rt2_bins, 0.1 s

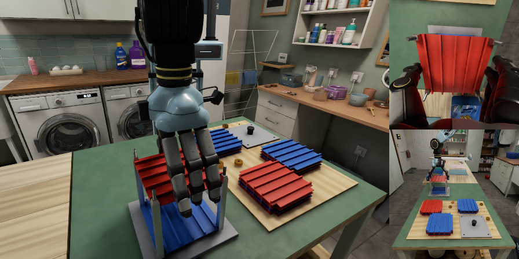R 867 10 157, 0 0 -100, 92 39 0, 144, tips 0 -86 176, 30 94 176, 0 82 178, -30 103 174. Base. Camera 1213 17 413, -89 7 -44, 7 100 1

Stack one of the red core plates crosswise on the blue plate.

0 128 128 114 128 128 128 38 128 128 128 128 128 128 128 128 128 128 128 128 128 128 128
